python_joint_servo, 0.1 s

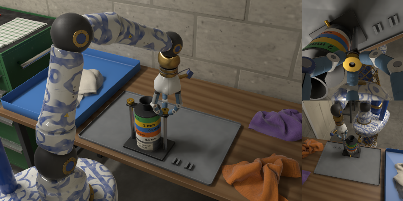R joints -17 15 -16 105 9 63 122, 471 37 201, -3 6 -100, -57 -82 -4, 23, tips 0 -19 147, 16 10 146, -17 10 146. Torso joints 498. Base. Camera -129 -690 912, 48 65 -58, 79 -61 -3
arm.servo_j([-0.292, 0.253, -0.284, 1.829, 0.152, 1.099, 2.121])
arm.gripper.move(0.023)
arm.move_thumb(0.000, -0.019, 0.147)
arm.move_index(0.016, 0.010, 0.146)
arm.move_middle(-0.017, 0.010, 0.146)
torso.move(0.498)
base.move(0.000, 0.000, 0.000)

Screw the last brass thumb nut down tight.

arm.servo_j([-0.352, 0.257, -0.351, 1.828, 0.169, 1.101, 2.588])
arm.gripper.move(0.008)
arm.move_thumb(0.000, -0.013, 0.144)
arm.move_index(0.008, 0.005, 0.142)
arm.move_middle(-0.008, 0.005, 0.142)
